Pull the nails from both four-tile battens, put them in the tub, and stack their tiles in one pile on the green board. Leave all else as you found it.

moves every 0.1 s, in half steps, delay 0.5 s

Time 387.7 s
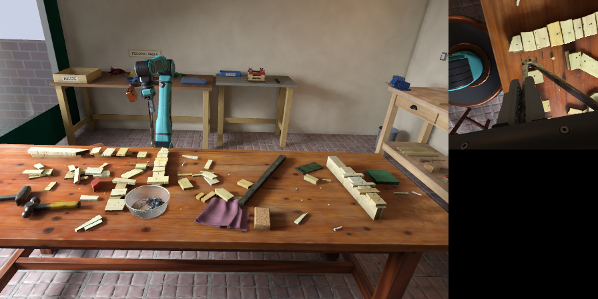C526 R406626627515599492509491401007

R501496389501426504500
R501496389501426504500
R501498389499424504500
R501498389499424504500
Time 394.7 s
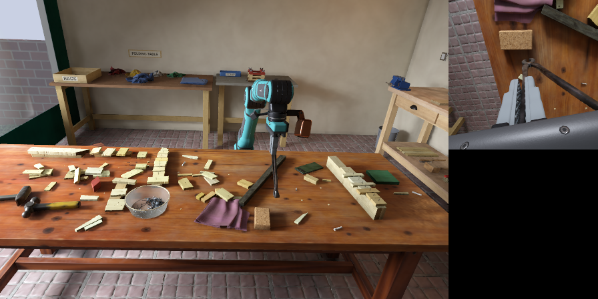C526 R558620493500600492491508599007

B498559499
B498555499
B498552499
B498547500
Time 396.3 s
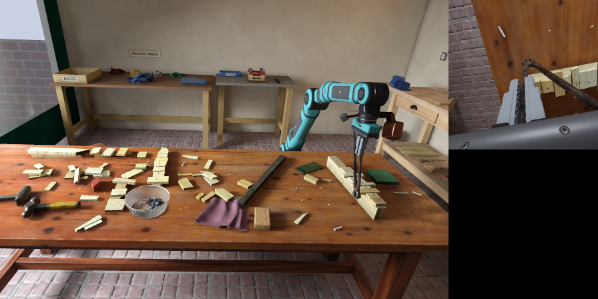C526 R636620494500600492491507599007

hold
R510518483
R521542463500498500500
R529562444
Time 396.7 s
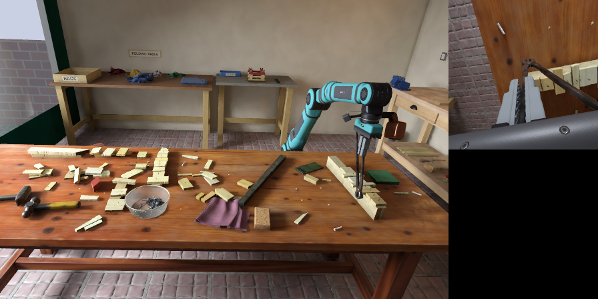C526 R638620494500600492491507599007

R532572437502496500500
R530570435
R526568438
R519556445
R511544458
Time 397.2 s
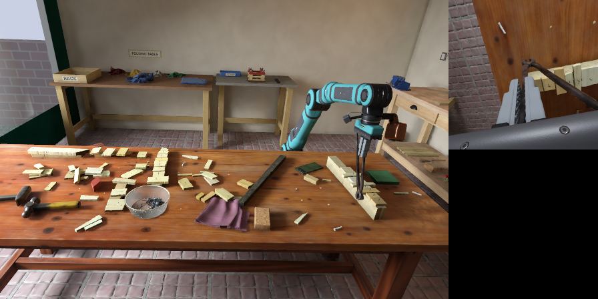C526 R639622493500600492491508599007

R503536475
R501534490
R500530498
R494524501499498496500
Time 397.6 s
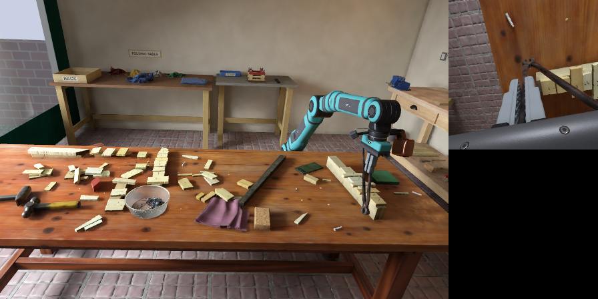C526 R644636481500600493490507599007

R472518500500498484500
R443518498502496469500
R417528495503496459500
R402538493504496455500
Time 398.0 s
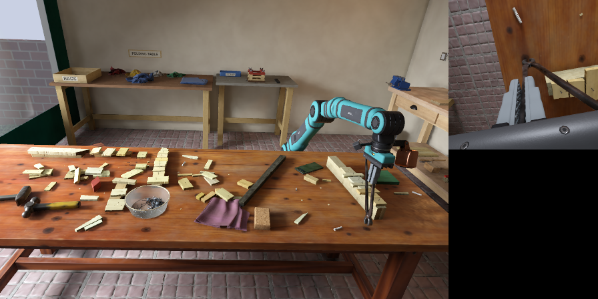C526 R645642476500600493490507599007

R402550491502496457500
R412560490503496459500
R438572486501498466500
R470580484502498469500
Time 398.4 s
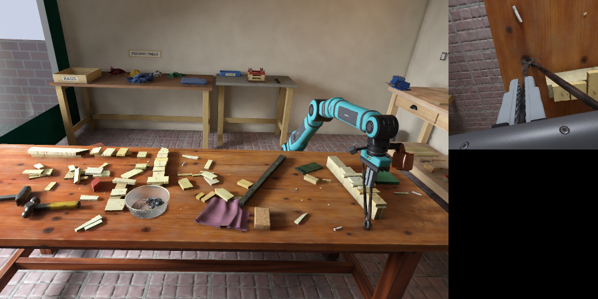C526 R642645476506600493489508599007

R504578483501498478500
R534584483502498484500
R564592483
R589590486
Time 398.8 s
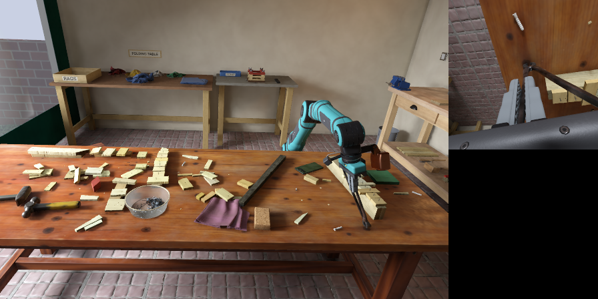C526 R626652474532595495489509599007

R604584492
R614580495
R614574495502500500500
R606568496
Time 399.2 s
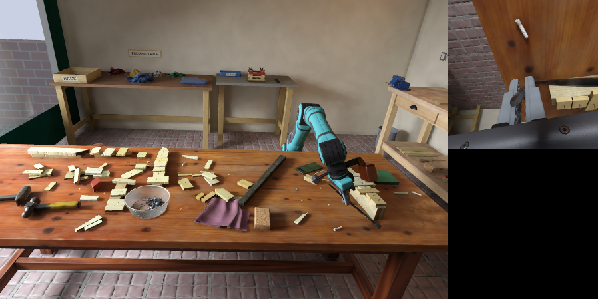C526 R625664472543590496489510599007

R591562498
R570554499
R544542500
R524528501
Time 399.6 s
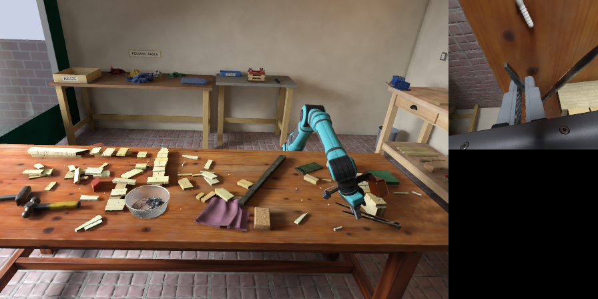C526 R639678470545589496489509599007

R510514501
hold
hold
hold
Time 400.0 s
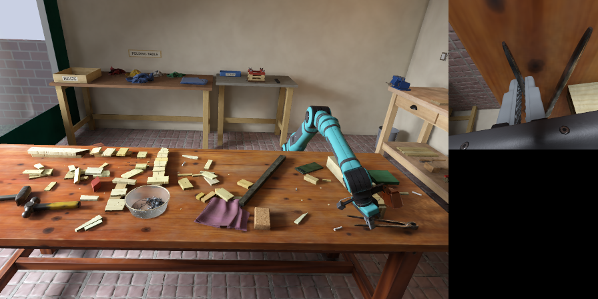C526 R654688469545589497489508599007

hold
R498498502500500500519
hold
hold
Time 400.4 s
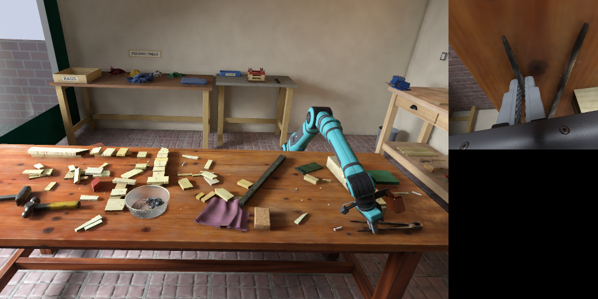C526 R657692469545589497489508599007

hold
hold
hold
R500482502500500502508
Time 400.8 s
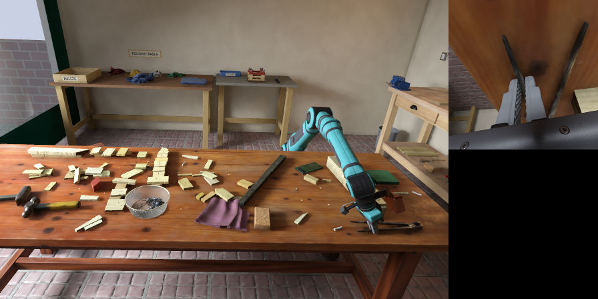C526 R657693469545589498489508599026

R499466504501502506527
R495460509500504518500
R490464515502506530523
R485474520504510544500
R481482523505512552510
R479486525505512554500
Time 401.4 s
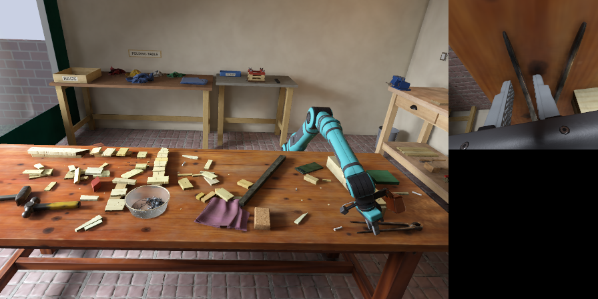C526 R657692469545589498489508599038

R481492525505512552500
R483506521505508540500
R488520514504506528500
R491530509502504516500
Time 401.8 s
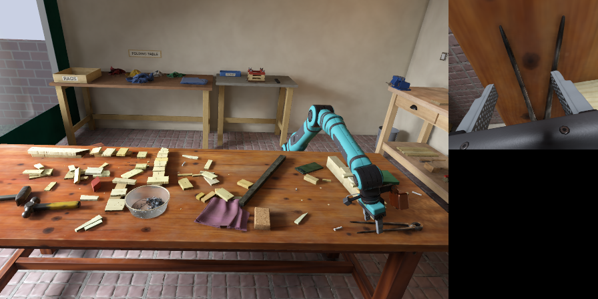C526 R656687471530595498491505600081

R497532504
R499526504
R500520502500500502460
R500510502500500500460
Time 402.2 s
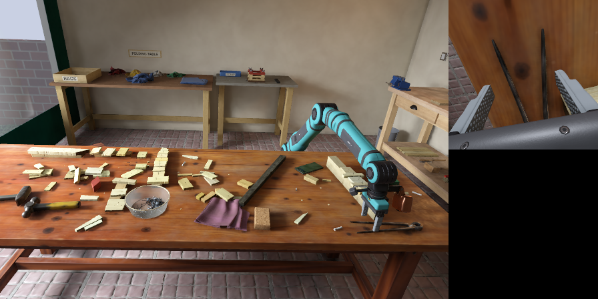C526 R653687474505600499496501600082

R500504502500500500460
R500500502500500500471
hold
hold
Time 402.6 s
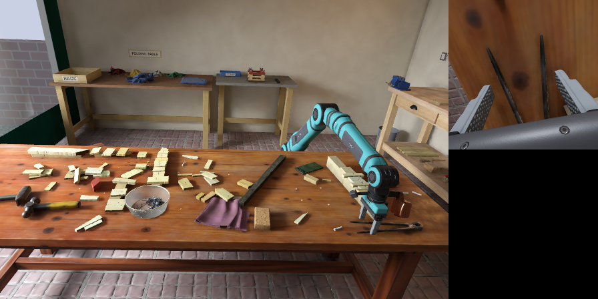C526 R652692475500600500498500600081

hold
hold
R500498502500500500519
hold
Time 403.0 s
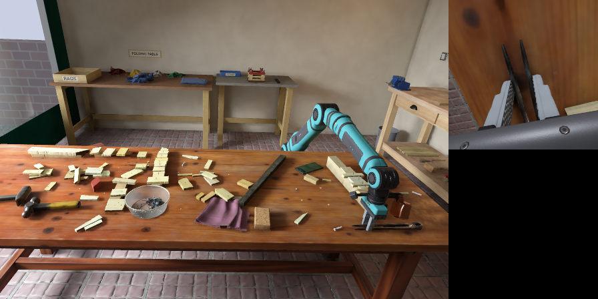C526 R652693475500600500498500600026

hold
R498496502
hold
hold
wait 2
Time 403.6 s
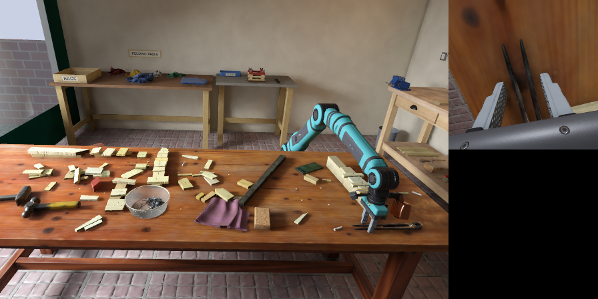C526 R652693475500600500498500600045

R498496500
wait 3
R495470507
R489440512
R473414524500500498500
R456404536
R435408553
R416418568
R398436580
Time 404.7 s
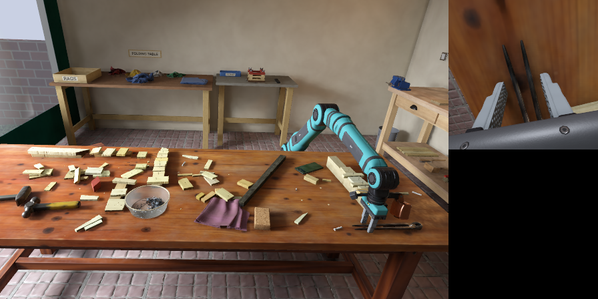C526 R652692475500600500498500600045

R387452590500498500500
R378470597
R372484602
R369492604
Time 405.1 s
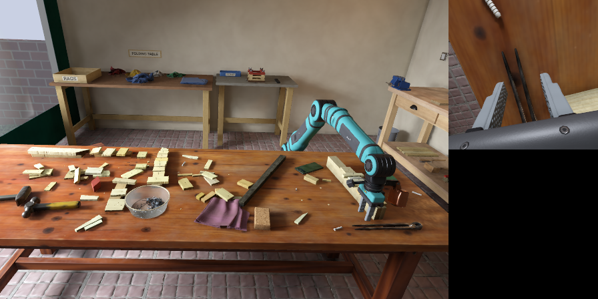C526 R645678480500600500498500600045

R369498606
R369498606
R369500606500498500503
R369500606
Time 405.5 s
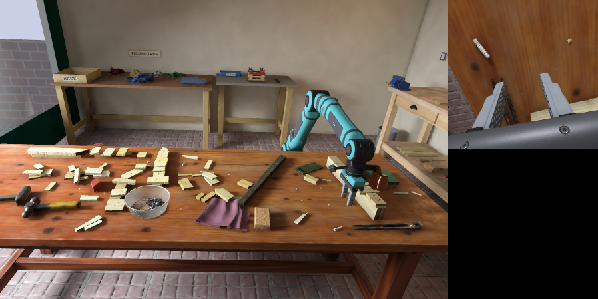C526 R630671492501600500497500600045

R369500606
R369500606500498502500
R369500606
R369502606
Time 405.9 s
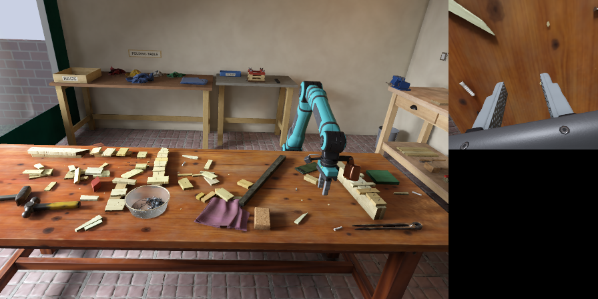C526 R610671507501600500497500600045

R369500606
R369500604
R369500604
R369500604
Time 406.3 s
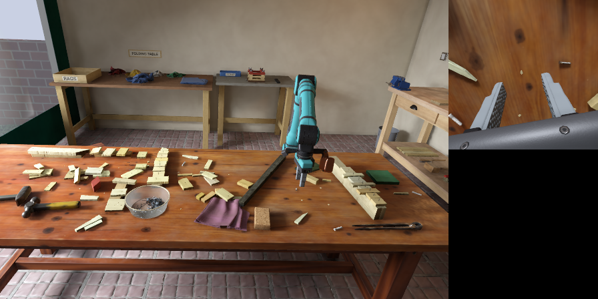C526 R589671523501600500496501600048

R369500606500498502500
R371500606
R371500606
R371500606
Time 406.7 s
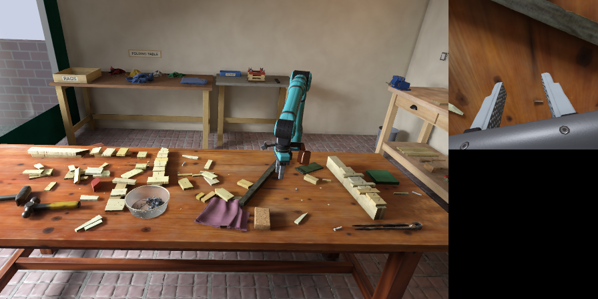C526 R569672540501600499495501600048

R369500604
R371500602502498500500
R376500599
R391500589
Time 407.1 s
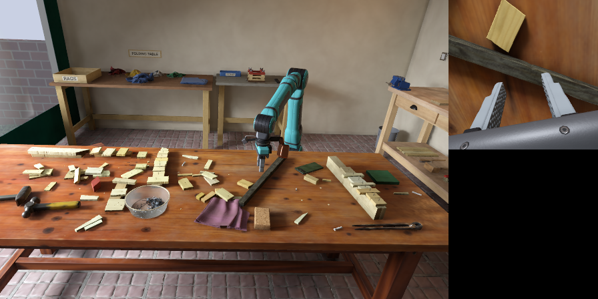C526 R548672555501600499494501600048

R409500575
R433500555500500502500
R455498538
R475498522
